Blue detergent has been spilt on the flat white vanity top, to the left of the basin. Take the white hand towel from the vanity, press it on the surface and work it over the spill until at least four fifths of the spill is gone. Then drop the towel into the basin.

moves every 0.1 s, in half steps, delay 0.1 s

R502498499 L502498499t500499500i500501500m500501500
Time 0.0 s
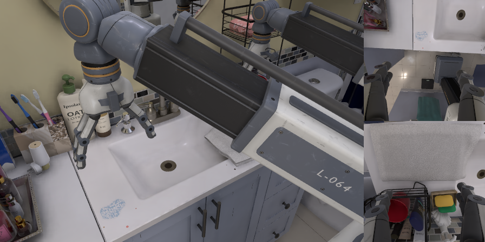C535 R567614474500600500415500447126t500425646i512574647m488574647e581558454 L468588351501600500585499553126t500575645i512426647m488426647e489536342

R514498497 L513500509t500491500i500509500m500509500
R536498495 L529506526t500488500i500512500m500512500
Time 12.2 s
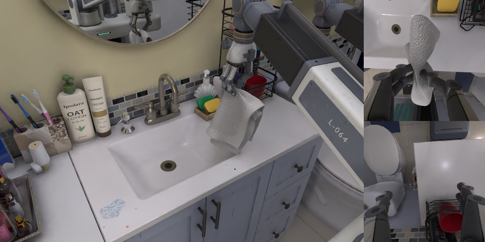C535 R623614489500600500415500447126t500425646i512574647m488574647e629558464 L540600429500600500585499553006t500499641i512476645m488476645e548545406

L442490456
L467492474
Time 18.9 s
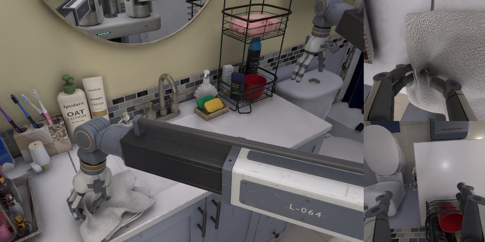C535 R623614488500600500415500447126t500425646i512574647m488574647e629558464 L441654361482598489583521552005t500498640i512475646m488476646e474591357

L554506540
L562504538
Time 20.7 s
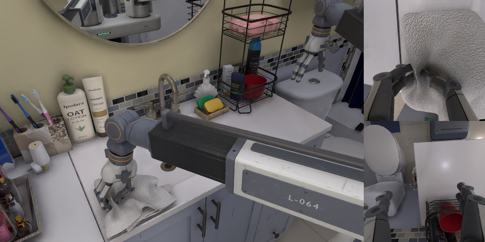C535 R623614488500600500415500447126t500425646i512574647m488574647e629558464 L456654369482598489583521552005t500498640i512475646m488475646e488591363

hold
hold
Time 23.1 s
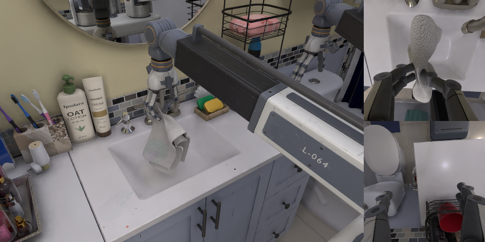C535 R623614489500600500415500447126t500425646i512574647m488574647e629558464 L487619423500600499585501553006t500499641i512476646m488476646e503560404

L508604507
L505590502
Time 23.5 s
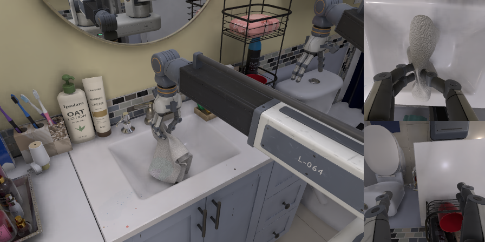C535 R623614489500600500415500447126t500425646i512574647m488574647e629558464 L489640426500600499585500553006t500499641i512476646m488476646e505578406

L502528499
L502508499502500499500
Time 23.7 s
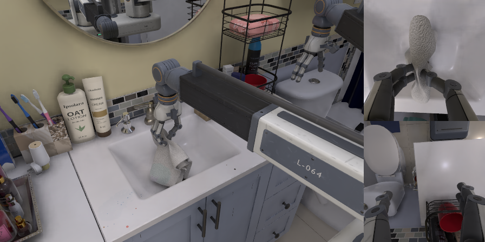C535 R623614489500600500415500447126t500425646i512574647m488574647e629558464 L489646426500600499585500553006t500499641i512476646m488476646e505583406

L501496497
hold
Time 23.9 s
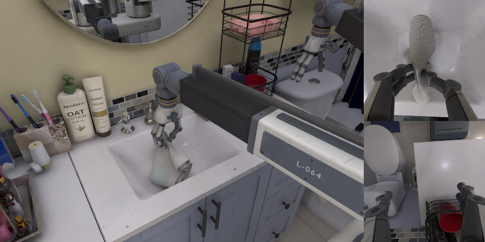C535 R623614489500600500415500447126t500425646i512574647m488574647e629558464 L489648426500600500585500553006t500499641i512476646m488476646e505585406

hold
hold
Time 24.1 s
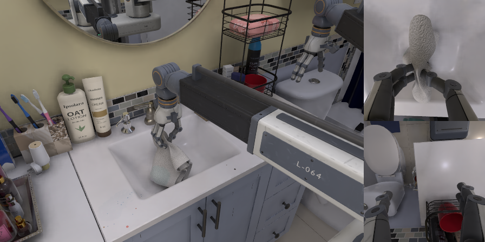C535 R623614489500600500415500447126t500425646i512574647m488574647e629558464 L489648426500600500585500553006t500499641i512476646m488476646e505585406

hold
hold
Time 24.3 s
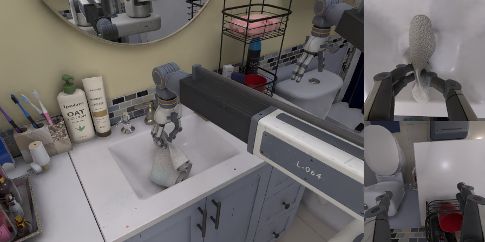C535 R623614489500600500415500447126t500425646i512574647m488574647e629558464 L489648426500600500585500553006t500499641i512476646m488476646e505585406

hold
hold
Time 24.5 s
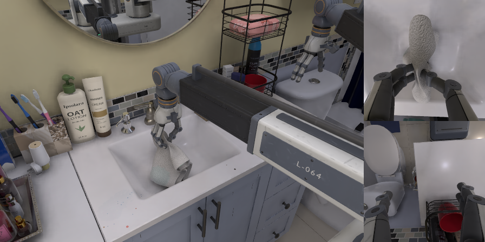C535 R623614489500600500415500447126t500425646i512574647m488574647e629558464 L489648426500600500585500553006t500499641i512476646m488476646e505585406

hold
Lt500480485i500523491m500524491
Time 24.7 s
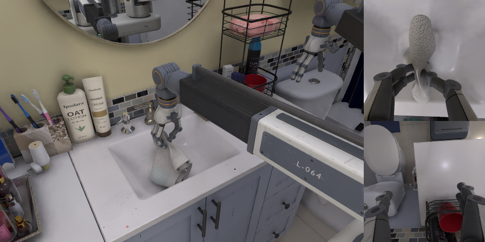C535 R623614489500600500415500447126t500425646i512574647m488574647e629558464 L489648426500600500585500553006t500499641i512476646m488476646e505585406

Lt500511502i500499500m500500501
Lt500548507i500474502m500474502
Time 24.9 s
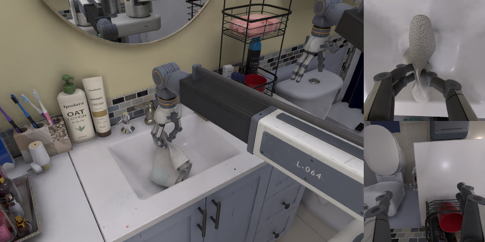C535 R623614489500600500415500447126t500425646i512574647m488574647e629558464 L489648426500600500585500553006t500499641i512476646m488476646e505585406

L502494499t500555505i500466501m500466501
L502480499t500553499i500467499m500467499
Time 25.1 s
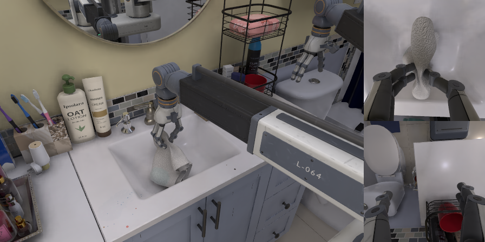C535 R623614489500600500415500447126t500425646i512574647m488574647e629558464 L489648426500600500585500553024t500512645i512472647m488472647e505585406

L501464497t500526496i500484498m500483498
L501444497t500509498m500495499
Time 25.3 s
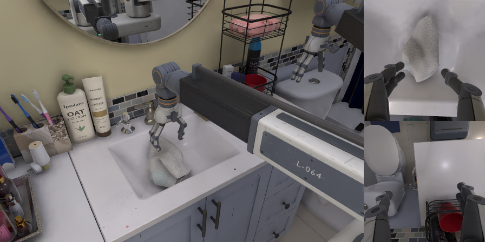C535 R623614489500600500415500447126t500425646i512574647m488574647e629558464 L489646426500600500585500553087t500551648i512447648m488447648e505584406

L504430494
L507412483
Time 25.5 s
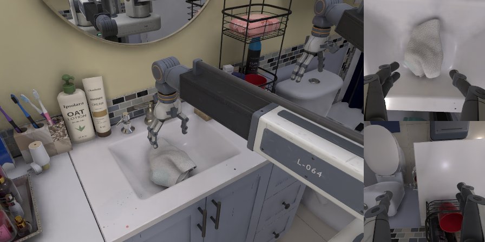C535 R623614489500600500415500447126t500425646i512574647m488574647e629558464 L489642426500600500585500553102t500561645i512442646m488441647e505580406

L513400469t500499500
L523402448
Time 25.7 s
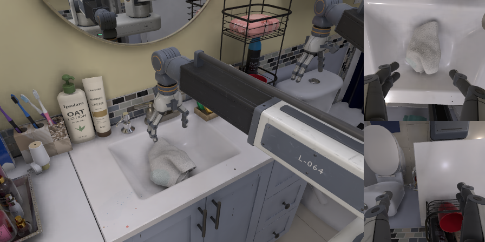C535 R623614489500600500415500447126t500425646i512574647m488574647e629558464 L490634425500600500585500553101t500560645i512442646m488442647e505573405

L529414434
L534430426
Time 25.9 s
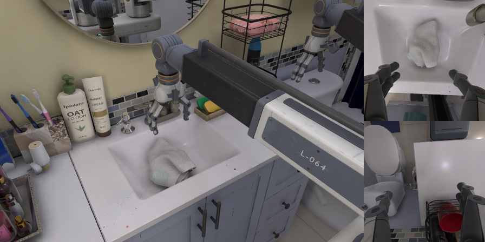C535 R623614489500600500415500447126t500425646i512574647m488574647e629558464 L492624420500600500585500553101t500559645i512442646m488442647e507565400

L531444428
L527458439
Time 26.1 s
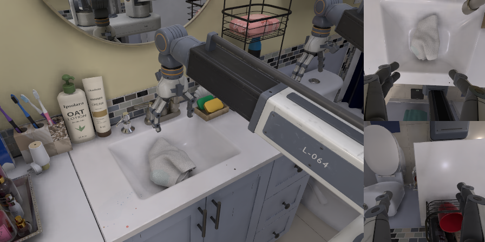C535 R623614489500600500415500447126t500425646i512574647m488574647e629558464 L495616413500600501585500553100t500559645i512442646m488442647e510559394

L518468452
L513480473
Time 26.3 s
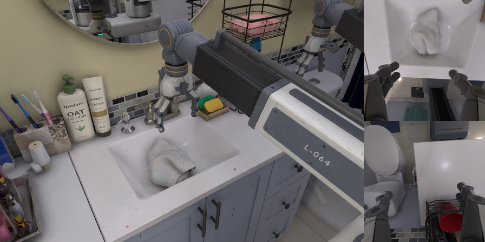C535 R623614489500600500415500447126t500425646i512574647m488574647e629558464 L497612407500600501585500553100t500559645i512442646m488442647e513555388

hold
hold
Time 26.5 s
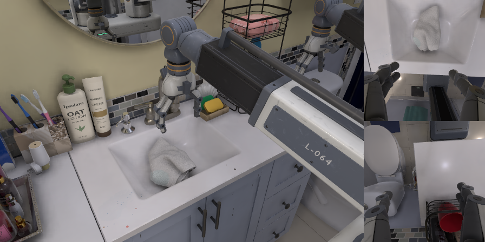C535 R623614489500600500415500447126t500425646i512574647m488574647e629558464 L499610404500600501585500553100t500559645i512442646m488442647e515554385

hold
hold
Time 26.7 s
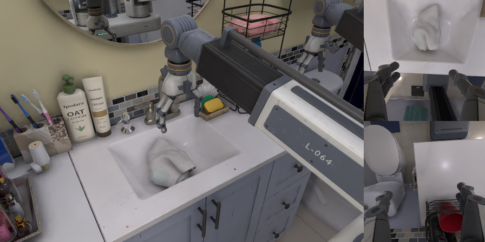C535 R623614489500600500415500447126t500425646i512574647m488574647e629558464 L499610404500600500585500553100t500559645i512442646m488442647e515554385

hold
hold
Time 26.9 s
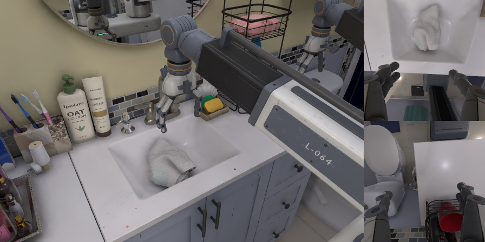C535 R623614489500600500415500447126t500425646i512574647m488574647e629558464 L499610404500600500585500553100t500559645i512442646m488442647e515554385

hold
hold
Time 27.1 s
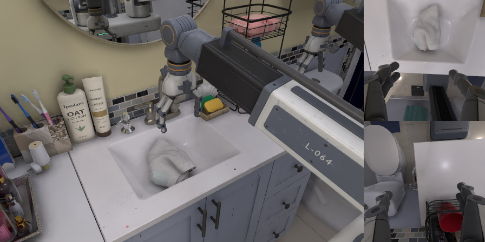C535 R623614489500600500415500447126t500425646i512574647m488574647e629558464 L499610404500600500585500553100t500559645i512442646m488442647e515554385

hold
hold
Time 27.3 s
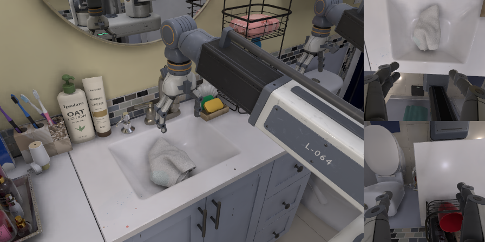C535 R623614489500600500415500447126t500425646i512574647m488574647e629558464 L499610404500600500585500553100t500559645i512442646m488442647e515554385

hold
hold
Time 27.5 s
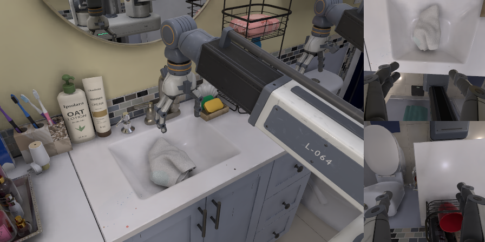C535 R623614489500600500415500447126t500425646i512574647m488574647e629558464 L499610404500600500585500553100t500559645i512442646m488442647e515554385

hold
hold
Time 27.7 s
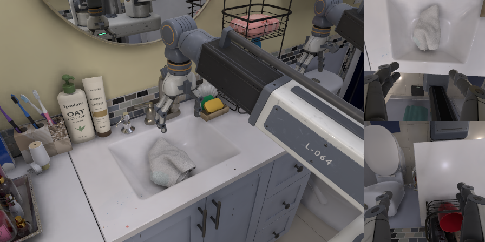C535 R623614489500600500415500447126t500425646i512574647m488574647e629558464 L499610404500600500585500553100t500559645i512442646m488442647e515554385

hold
hold
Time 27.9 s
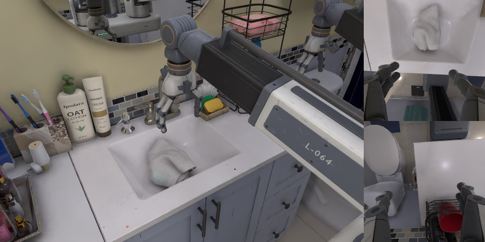C535 R623614489500600500415500447126t500425646i512574647m488574647e629558464 L499610404500600500585500553100t500559645i512442646m488442647e515554385

done
